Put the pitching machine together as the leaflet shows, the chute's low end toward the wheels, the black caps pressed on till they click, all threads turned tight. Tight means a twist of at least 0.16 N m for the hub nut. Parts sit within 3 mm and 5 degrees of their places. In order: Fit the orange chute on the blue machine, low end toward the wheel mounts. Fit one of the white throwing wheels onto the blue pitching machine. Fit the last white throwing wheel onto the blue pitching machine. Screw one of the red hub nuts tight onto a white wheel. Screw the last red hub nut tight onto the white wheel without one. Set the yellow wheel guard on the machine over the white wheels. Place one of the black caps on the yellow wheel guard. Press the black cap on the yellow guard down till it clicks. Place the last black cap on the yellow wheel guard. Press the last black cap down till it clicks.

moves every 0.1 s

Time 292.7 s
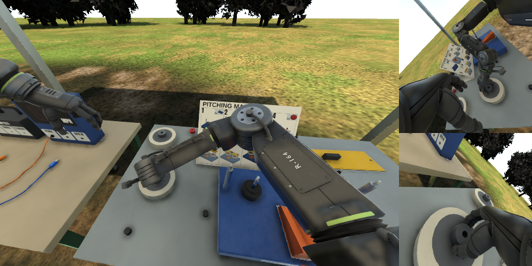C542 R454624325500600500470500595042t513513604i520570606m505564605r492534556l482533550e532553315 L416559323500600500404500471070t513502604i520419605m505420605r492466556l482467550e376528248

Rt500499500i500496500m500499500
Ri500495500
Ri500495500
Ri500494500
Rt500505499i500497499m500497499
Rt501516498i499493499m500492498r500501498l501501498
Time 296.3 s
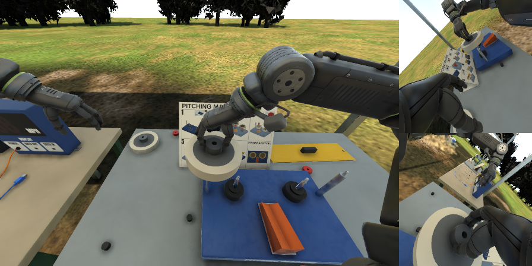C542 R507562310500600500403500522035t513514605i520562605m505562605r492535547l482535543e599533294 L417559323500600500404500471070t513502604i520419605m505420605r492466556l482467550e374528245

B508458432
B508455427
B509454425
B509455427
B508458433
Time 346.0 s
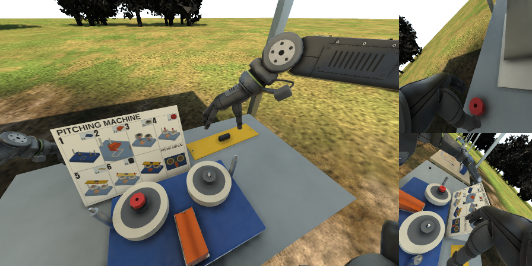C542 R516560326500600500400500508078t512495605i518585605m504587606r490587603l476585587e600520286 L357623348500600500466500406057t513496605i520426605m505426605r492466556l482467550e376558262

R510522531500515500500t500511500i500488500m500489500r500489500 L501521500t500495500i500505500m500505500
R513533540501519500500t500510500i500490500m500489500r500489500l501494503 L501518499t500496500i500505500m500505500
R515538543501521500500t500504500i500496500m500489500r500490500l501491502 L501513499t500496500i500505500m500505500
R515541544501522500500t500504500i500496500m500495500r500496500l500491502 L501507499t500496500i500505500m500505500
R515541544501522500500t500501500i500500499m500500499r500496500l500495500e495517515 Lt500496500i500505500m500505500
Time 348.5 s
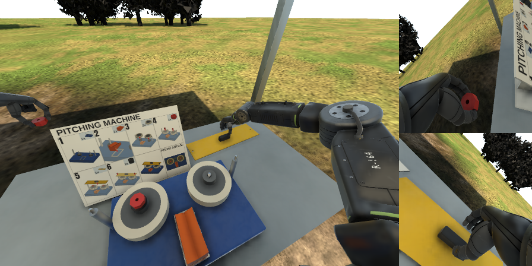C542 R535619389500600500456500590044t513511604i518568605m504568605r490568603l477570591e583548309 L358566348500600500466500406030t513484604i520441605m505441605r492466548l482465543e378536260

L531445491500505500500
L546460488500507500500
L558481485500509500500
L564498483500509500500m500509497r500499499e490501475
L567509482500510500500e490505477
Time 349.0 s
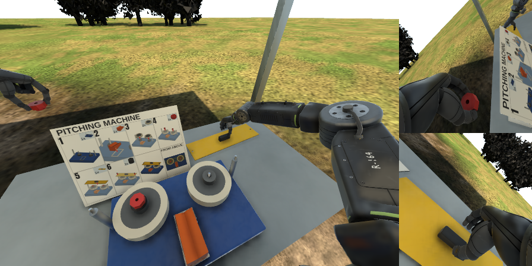C542 R535619389500600500456500590044t513511604i518568605m504568605r490568603l477570591e583548309 L377551343500600500457500410030t513484604i520441605m505441605r492466548l482465543e376531253

L568515482500510499500e492505482
L568516482500510499500
L567517482499510499500
L567517482499510499500
L567518482499510499500
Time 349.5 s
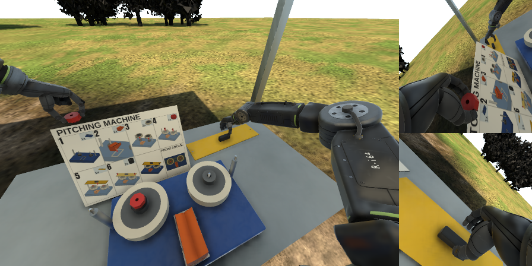C542 R535620389500600500456500590044t513511604i518568605m504568605r490568603l477570591e583548309 L402557336499600500446500416030t513484604i520441605m506441605r492465547l482465543e374533247

L568518482500510499500
L568518482500510499500
L567517482500510499500
L567517482500510498500e509491517
L567517482500510498500e511488519
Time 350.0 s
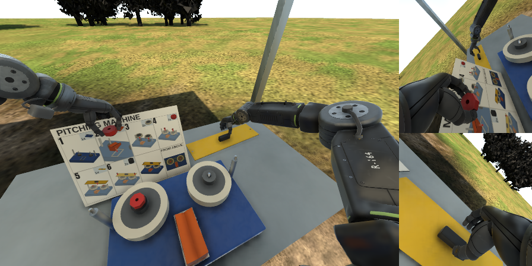C542 R535620389500600500456500590044t513511604i518568605m504568605r490568603l477570591e583548309 L434565328499600500433499425030t513484604i520441605m506441605r492465547l482465543e375532251

L567517481500510499500e515486524
L567517481500510499500e519485529
L567518481499510499500e522485532
L567518482499510499500e527484536
L567518482500510499500e531484537
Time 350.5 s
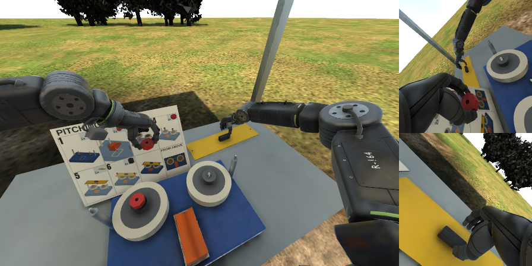C542 R535619389500600500456500590044t513511604i518568605m504568605r490568603l477570591e583548309 L462572320499600500423499436030t513484604i520441605m506441605r492465547l482465543e384524263

L568517482500510499500e536484539
L567517481500510498500e541485539
L567517481500510498500e546487539
L566518481500510498500e551490538
L560520482500509499500e549494534
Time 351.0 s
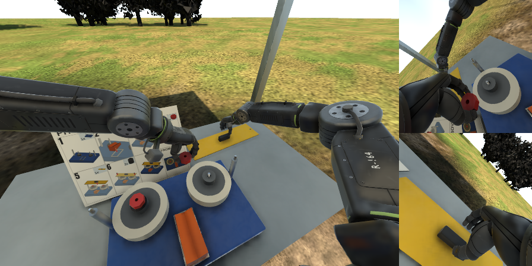C542 R535620389500600500456500590044t513511604i518568605m504568605r490568603l477570591e583548309 L491580313499600501415499448030t513484604i520441605m506441605r492465547l482465543e402517279

L552520485499508499500e545498529
L536518489e533502522
L522515492500504498500e520505515
L510510495500502498500
hold
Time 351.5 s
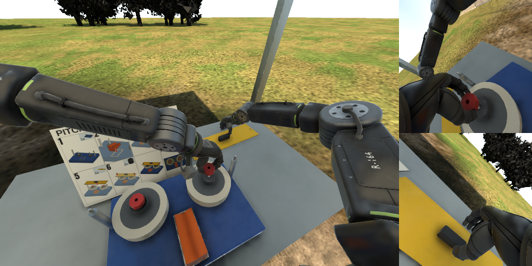C542 R535620389500600500456500590044t513511604i518568605m504568605r490568603l477570591e582548309 L505587309499600500411499454030t513484604i520441605m506441605r492465547l482465543e415517287

Lt503481496r499499500
hold
hold
hold
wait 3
R498499498 L498501499
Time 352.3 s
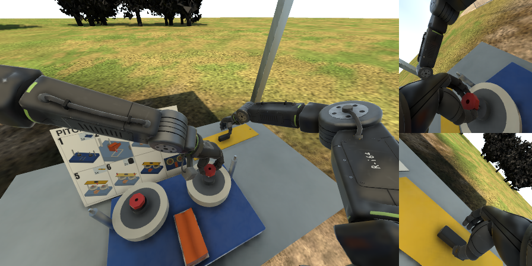C542 R535620389500600500456500590044t513511604i518568605m504568605r490568603l477570591e583548309 L506588309500600500411500455030t514484604i520441605m506441605r491464547l482465543e416517288

L497501499
hold
hold
hold
Lt501482496m499508498
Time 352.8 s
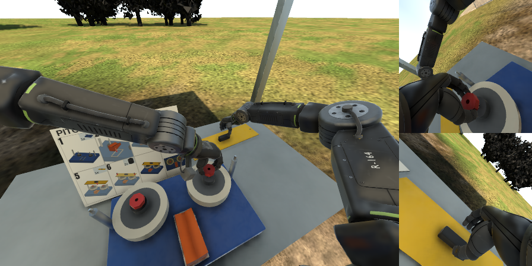C542 R534620389500600500456500590044t513511604i518568605m504568605r490568603l477570591e583548309 L506588309500600500411500455030t514484604i520441605m506441605r491464547l482465543e415517288

hold
L500501500
L501504501499499501500
L501506501
L500506500
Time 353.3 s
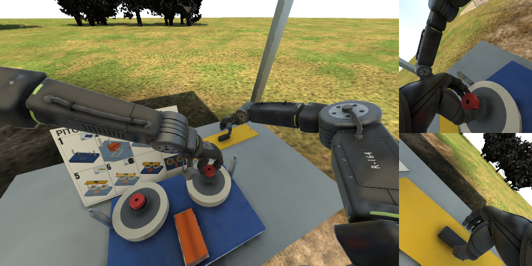C542 R534620389500600500456500590044t513511604i518568605m504568605r490568603l477570591e583548309 L506589309499600499411499454030t514484604i520441605m505441605r491464547l482465543e416518288

L500506499
L500506498
L500507498
L499507499t500482496m500508497
L499506499
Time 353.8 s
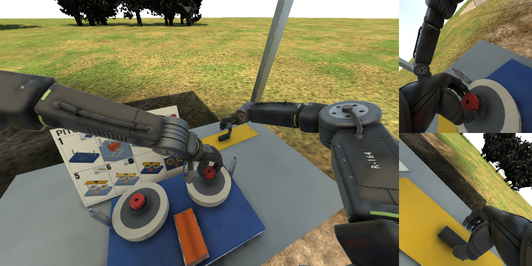C542 R534620389500600500456500590044t513511604i518568605m504568605r490568603l477570591e583548309 L506592309499600499411499454030t513484604i520441605m505441605r491464547l482465543e417519290

hold
L499499499
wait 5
L499501499t500488498i499506499m500505499
Lt500497500i500501500m500501500
Lt500501500i500499500m500499500
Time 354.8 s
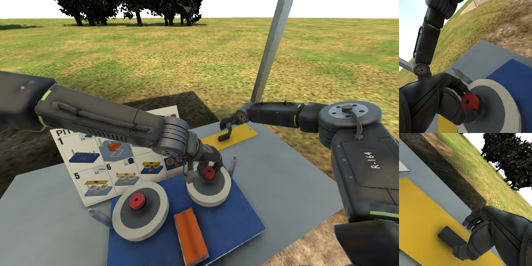C542 R534620389500600500456500590044t513511604i518568605m504568605r490568603l477570591e582548309 L506592309499600499411499454032t513485605i520440605m505441605r491464547l482465543e416520290

Lt500501500i500499500m500499500
Lt500502500i500498500m500498500
L499500498t500502500i500498500m500498500
L494498495t500506500i500493500m500492500r500500501l500500501
L490496489501500499500t500510500i500488500m500488500r500501504l500501503
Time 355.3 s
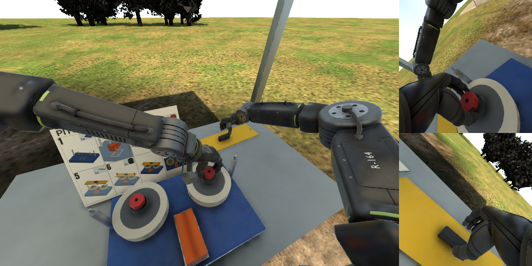C542 R534620389500600500456500590044t513511604i518568605m504568605r490568603l477570591e582548309 L505592309499600499411499454042t513489605i520435606m505434606r491464548l482465544e416520289

L489496475t500509500i500488500m500488500r500501503
L490497463r500501505l501502503
L485499463i500497500m501497500l501501503
L478500473m501505500r500501504l501501502e479498486
L471500495m500507500
